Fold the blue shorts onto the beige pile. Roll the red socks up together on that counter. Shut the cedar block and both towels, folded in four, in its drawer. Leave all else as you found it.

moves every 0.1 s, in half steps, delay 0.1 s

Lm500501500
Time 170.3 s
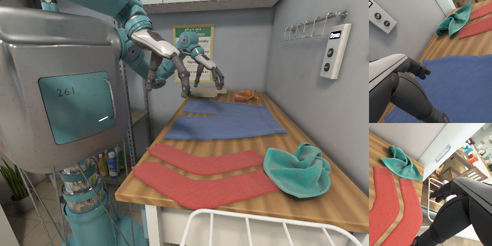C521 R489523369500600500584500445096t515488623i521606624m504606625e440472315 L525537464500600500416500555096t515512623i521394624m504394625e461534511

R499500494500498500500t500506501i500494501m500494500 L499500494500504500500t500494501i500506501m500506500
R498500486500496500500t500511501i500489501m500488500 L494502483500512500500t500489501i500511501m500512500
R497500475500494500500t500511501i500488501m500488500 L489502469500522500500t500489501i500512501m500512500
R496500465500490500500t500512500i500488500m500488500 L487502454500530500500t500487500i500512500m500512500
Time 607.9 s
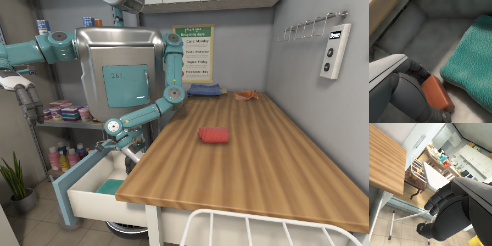C521 R404540364523596484579472445027t515525624i521568626m505568626e313508422 L452619411500600500408500539065t516496625i521417626m504416626e487550459

L500500500
hold
hold
hold
hold
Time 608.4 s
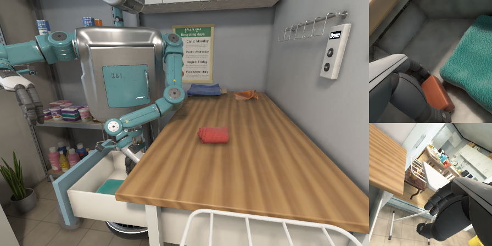C521 R404540364523596484579472445027t515525624i521568626m505568626e313508422 L452619411500600500408500539066t516497624i521416625m504416625e487550459

hold
Lt500488500i500508499m500504499
Lt500499500i500501500m500501500
Lt500501500i500499500m500499500
Lt500501500i500498500m500498500
Lt500501500i500498500m500497500
Lt500502500i500497500m500497500
Lt500505500i500493500m500492500
Lt500503500i500493500
Lt500501500m500495500
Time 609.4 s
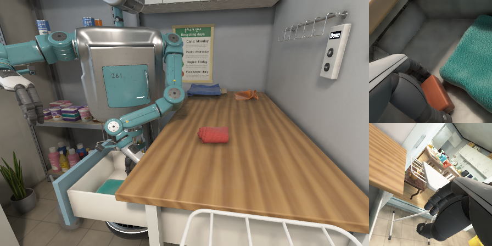C521 R404540364523596484579472445027t515525624i521568626m505568626e313508422 L452619411500600500408500539077t516501624i521410626m504409626e487550459

Lt500498500
hold
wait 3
L500494500t499500500
L500488500500500498500
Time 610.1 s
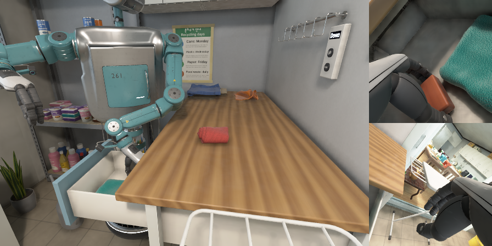C521 R404540364523596484579472445027t515525624i521568626m505568626e313508422 L452619411500600500408500539079t516500624i521407626m504406626e487550459

L500478500
L496472500
L496466502
L492464503
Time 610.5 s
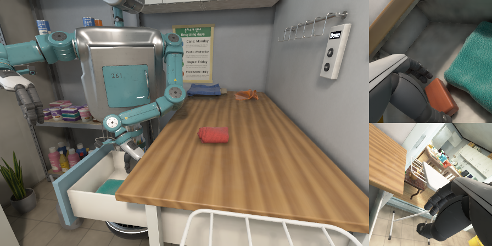C521 R404540364523596484579472445027t515525624i521568626m505568626e313508422 L451613411500600500408500539079t515500624i521407626m504406626e488549458

L488458503
L481454504
L481450504e498482482
L486446502e504462466
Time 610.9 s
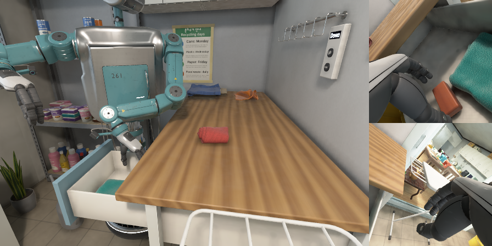C521 R404540364523596484579472445027t515525624i521568626m505568626e313508422 L448603412500600500408500539079t515500624i521407626m504406626e488546455

L490442501e510436447
L492436501e509418441
L494432501e506414444
L494430501502502500500e505418454
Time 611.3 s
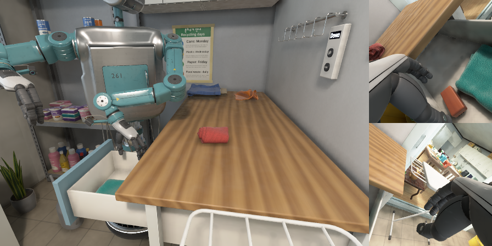C521 R404540364523596484579472445027t515525624i521568626m505568626e313508422 L446590412500600499408501539079t515500624i521407626m504406626e490531444

L498430502502508500500e510424465
L502428500502514500500e515430474
L504426500502518500500e520434480
L506426501500522500500e524436485
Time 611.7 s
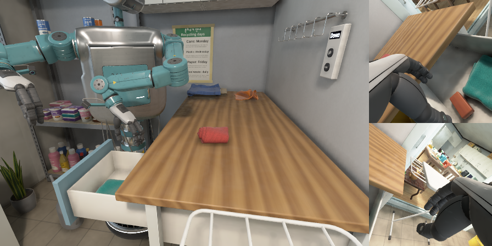C521 R404540364523596484579472445027t515525624i521568626m505568626e313508422 L446574413500600500412500548079t515500624i521407626m504406626e493516438

L510424503500524500500e526436487
L512424503502522498500e527440491
L512436501502518498500e523452497
L508454501500512500500e518466500
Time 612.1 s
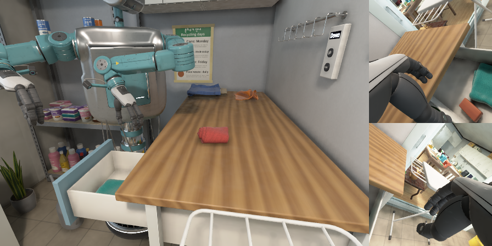C521 R404540364523596484579472445027t515525624i521568626m505568626e313508422 L448559413501600500421500561079t515500624i521407626m504406626e499503436

L504476500500506500500e510482499
hold
hold
hold
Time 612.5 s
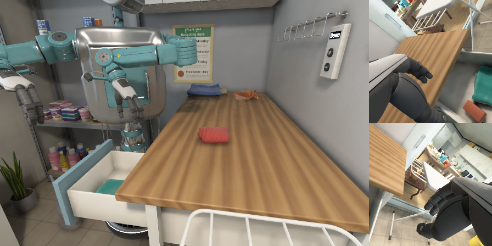C521 R404540364523596484579472445027t515525624i521568626m505568626e313508422 L449556413501600500423500563079t515500624i521407626m504406626e500501436

hold
B500500505
B499501513
B499502523
B498503532
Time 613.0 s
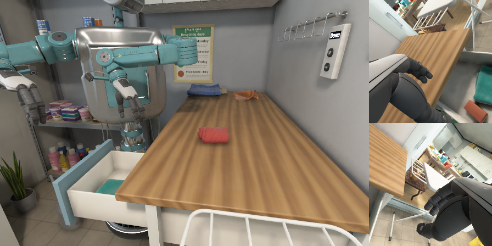C521 R408540364523596485580472447027t515525624i521568626m505568626e317508418 L451556414501600500421500561079t515500624i521407626m504406626e503501439

B498504540
B498505547
B497505554
B496506561
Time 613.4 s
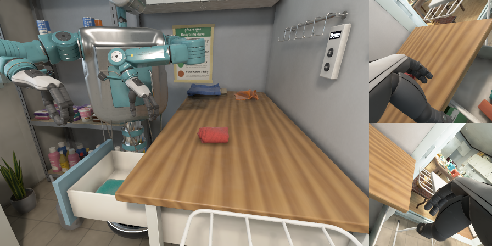C521 R429540365525596488586472458027t515525624i521568626m505568626e332508406 L465556421501600500413500550079t515500624i521407626m504406626e513501454

B496506567
B496507571
B496507574
B496507577
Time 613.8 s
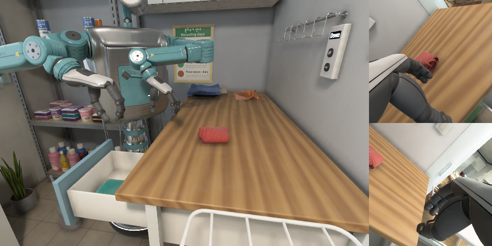C521 R460540373527596494593473477027t515525624i521568626m505568626e358508391 L484556434500600500405500530079t515500624i521407626m504406626e525501478

B495507579
B495507578
B496507577
B496507576
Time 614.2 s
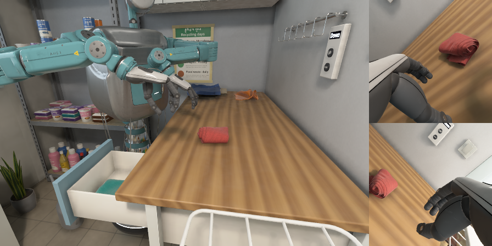C521 R494540389527596500596473501027t515525624i521568626m505568626e390508382 L501556455500600500400500506079t515500624i521407626m504406626e530501507

B496507573
B496506568
B496506563
B497505557
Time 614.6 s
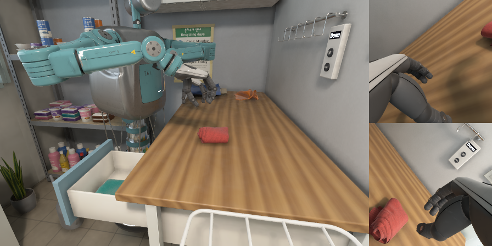C521 R520540411527596506594473522027t515525624i521568626m505568626e419508381 L513556477500600500401500484079t515500624i521407626m504406626e529501533

B497505550
B498504543
B498503535
B499502526
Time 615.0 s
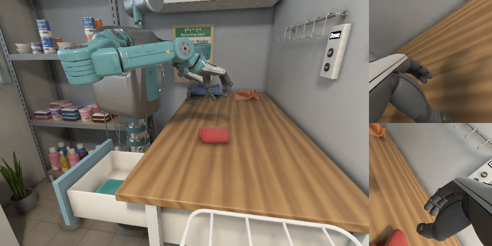C521 R534540428525596510589473536027t515525624i521568626m505568626e438508383 L518556492500600500405500469079t515500624i521407626m504406626e526501549

B499502517
B500501508
hold
hold
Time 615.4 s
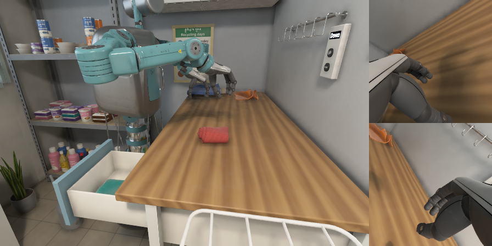C521 R538540434525596511588473540027t515525624i521568626m505568626e442508384 L519556497500600500406500465079t515500624i521407626m504406626e525501553

hold
hold
L517500512500504500500t500499500m500501500e506482517
L538500522500506500500t500493500i500506500m500506500e514460536
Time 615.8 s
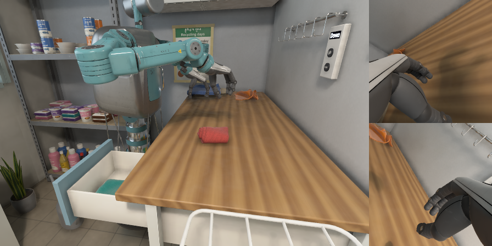C521 R538540434525596512588472540027t515525624i521568626m505568626e442508384 L519556497500600500406500466079t515500624i521407626m504406626e525500554

L560500537500510500500t500488500i500511500m500512500e516442554
L575502547500512500500t500488500i500511500m500512500e516452572
L581500551500514500500t500489500i500511500m500512500e513470582
L579502553500514500500t500501500i500502500m500501500e509484583
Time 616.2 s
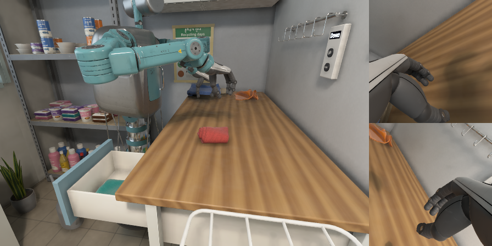C521 R538540434525596512588472540027t515525624i521568626m505568626e442508384 L532556506500600501404501473057t515489624i521417626m504418626e529491568

L577502553500514500500t500492499i500506499m500503499
L575502553500514500500t500500499i500502500m500503500
L573502552500516500500t500496500i500505500m500505500e495508576
L569504552500516500500t500499500i500501500m500501500e492508572
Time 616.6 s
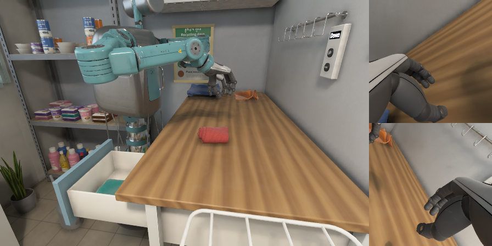C521 R538540434525596512588472540027t515525624i521568626m505568626e442508384 L550557518500600501401500485047t515485624i521423625m504423625e528490585

L566504554500514500500t501483498i500510499m500504499e490502567
L564504554498514500500t500499500i500501500m500501500e487498561
L562504553498514500500t500494500i500505500m500504500
L558502553500514498500t500505501i500497500m500500501
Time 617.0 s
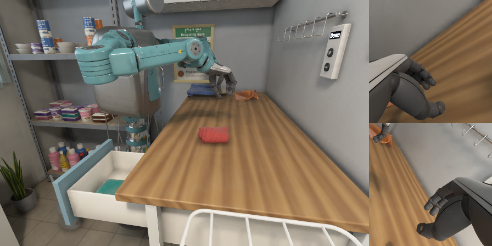C521 R538540434525596512588472540027t515525624i521568626m505568626e442508384 L563557528500600500400500495035t515477624i521428625m504426625e526490599

L554506554500514500500
L552506554500514500500m500499500
L550506554500512500500t500502500
L548506554500508500500
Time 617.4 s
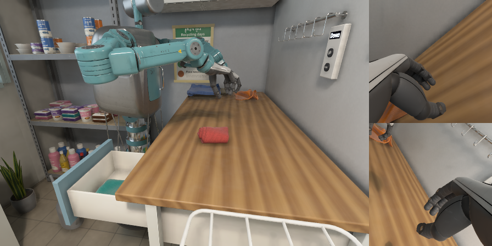C521 R538540434525596512588472540027t515525624i521568626m505568626e442508384 L574559540500600500400500505039t515480624i521426625m504426626e522491608

L546508554500508500500e487500529
L544508553500508498500e487496525
L544510553498506498500
L542512553498506500500
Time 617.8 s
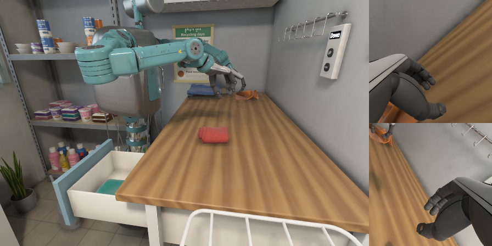C521 R538540434525596512588472540027t515525624i521568626m505568626e442508384 L584560552500600500401500511040t515481624i521426625m504426625e519491613

L538516555500506500500
L538514555500506500500
L536516554500506500500
L532516552500508498500
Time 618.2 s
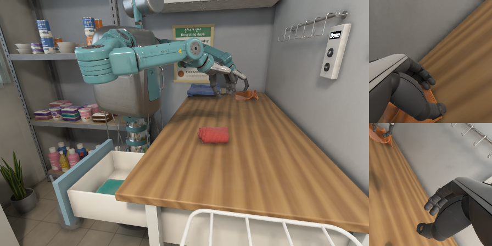C521 R538540434525596512588472540027t515525624i521568626m505568626e442508384 L593564565500600500401500516040t515481624i521426625m504426625e518494616

L525512543500506498500
L517508532500504500500
L508506517
hold
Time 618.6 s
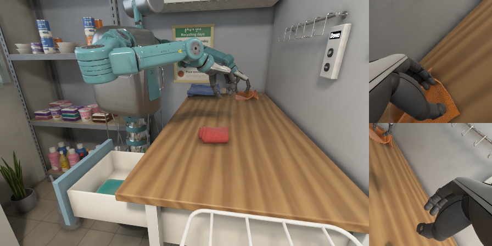C521 R538540434525596512588472540027t515525624i521568626m505568626e442508384 L597566572500600500402500520040t515481624i521426625m504426625e517496618

L500500500
hold
L500502502
L507518509
L512536517e507514491
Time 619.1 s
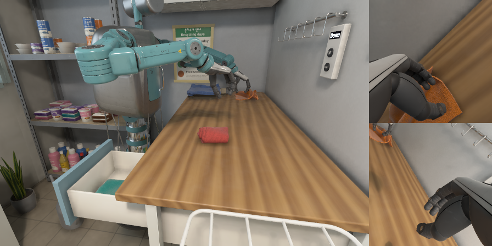C521 R538540434525596512588472540027t515525624i521568626m505568626e442508384 L597566573500600500402500520040t515481624i521426625m504426625e517496618

L511540513e507512489
L505534509
L502526502
L500520500
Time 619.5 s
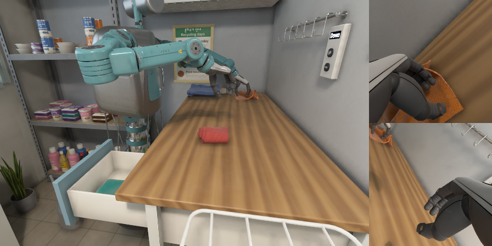C521 R538540434525596512588472540027t515525624i521568626m505568626e442508384 L599574575500600500402500520040t515481624i521426625m504426625e518499616

L500512500
hold
L500500500
hold
hold
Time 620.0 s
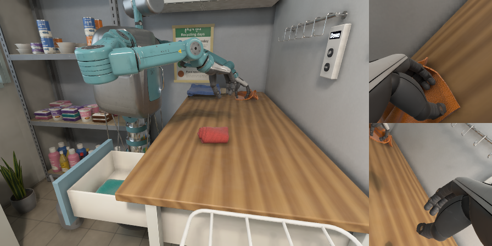C521 R538540434525596512588472540027t515525624i521568626m505568626e442508384 L599576575500600500402500520040t515481624i521426625m504426625e518500615

L500502500
L500506500
L500506500
L500506500
L500508500
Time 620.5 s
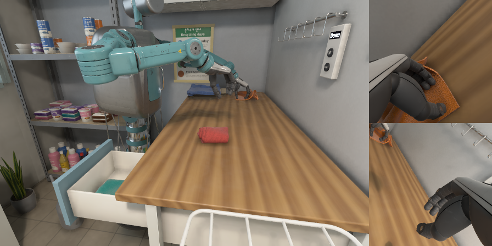C521 R538540434525596512588472540027t515525624i521568626m505568626e442508384 L599577575500600500402500520040t515481624i521426625m504426625e518501615

hold
Li501499501
hold
Lm499499501
hold
Lt500497500i500503500m500502500
Lt500495500i500506500m500505500
Lm500505500
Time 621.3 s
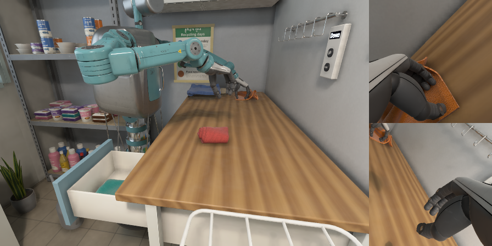C521 R538540434525596512588472540027t515525624i521568626m505568626e442508384 L599577575501600500402501520037t515480624i521428626m504428625e518501615

L498508502t500496500i500506500m500505500
Lt500496500i500506500m500505500
L498510502i500506500m500505500
Lt500496500i500507500m500505500
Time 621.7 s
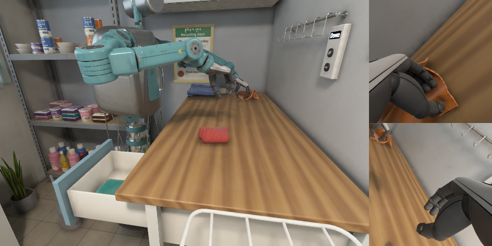C521 R538540434525596512588472540027t515525624i521568626m505568626e442508384 L599577575501600500402501520027t515476624i521434626m504434625e518501615

Lt500496500i500507500m500505500
Lt500496500i500507499m500505500
Lt500495500i500507499m500505500
Lt500495500i500507499m500505500
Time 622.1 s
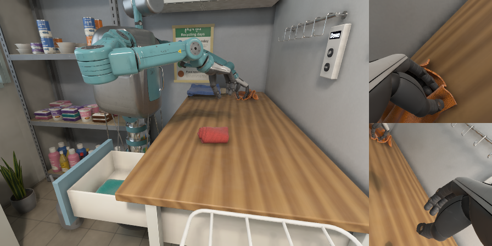C521 R538540434525596512588472540027t515525624i521568626m505568626e442508384 L599577575501600500402501520016t515472624i521442625m504440625e518501615

L498508502t500495500i500505500m500505500
Lt500495500i500505500m500505500
Lt500494500i500505500m500505500
L498510502t500493500i500506499m500505500
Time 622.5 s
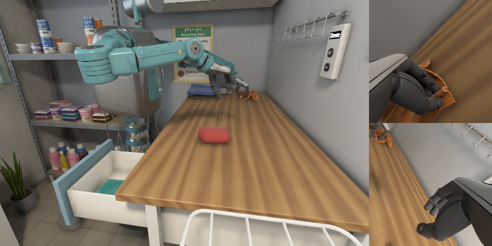C521 R538540434525596512588472540027t515525624i521568626m505568626e442508384 L599577575501600500402501520008t515469625i521446626m504446625e518501615

Lt500498499i500507498m500505500
L498510502m500506500
Lm500506500
Lt502482495i498508496m500504497
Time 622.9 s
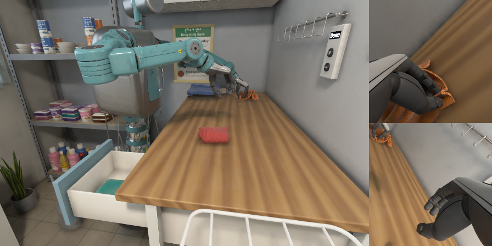C521 R538540434525596512588472540027t515525624i521568626m505568626e442508384 L599577575501600500402501520005t514470625i522450625m504451626e518501615

Lt504468489i498516493m501507495
L498508504t506459482i497522488m501509493
hold
Li499524487
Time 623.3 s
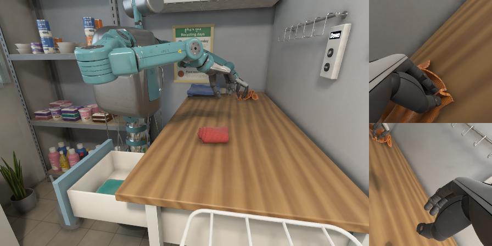C521 R538540434525596512588472540027t515525624i521568626m505568626e442508384 L599577575500600500402500520001t514466624i521450625m505450625e518501615

L498508502t506462482m500511494
hold
Li497524487
L500510502i497525487
Lm502512494
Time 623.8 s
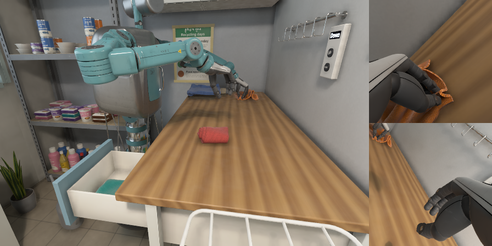C521 R538540434525596512588472540027t515525624i521568626m505568626e442508384 L599577575500600500402501520000t513465624i521450625m503450625e518501615

hold
Lt506462481
L498508502
hold
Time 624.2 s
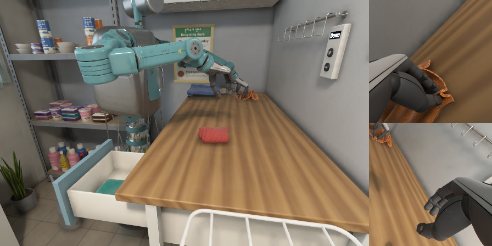C521 R538540434525596512588472540027t515525624i521568626m505568626e442508384 L599577575501600500402501520000t514466625i521450625m508451625e518501615

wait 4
L498510502
hold
hold
hold
L496506496
L493502489
L488496479
L485492470502500502500
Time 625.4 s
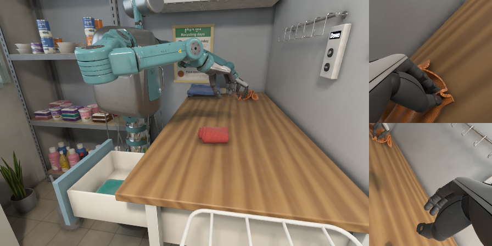C521 R538540434525596512588472540027t515525624i521568626m505568626e442508384 L598577573500600500402500520000t514466625i521450625m508451625e518500615

L484492464
L482494460
L477496453
L474498449
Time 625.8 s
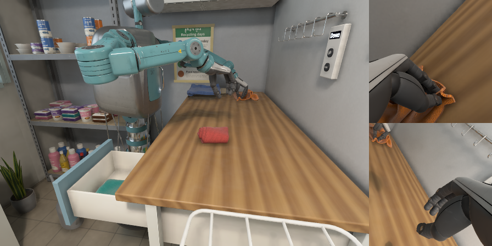C521 R538540434525596512588472540027t515525624i521568626m505568626e442508384 L594576564499600501402499519000t514466625i521450625m508451625e519500613

L470500442500502500500e508496485
L469500440e510496479
L467498436500502500500e511498477
L465500434e513502473
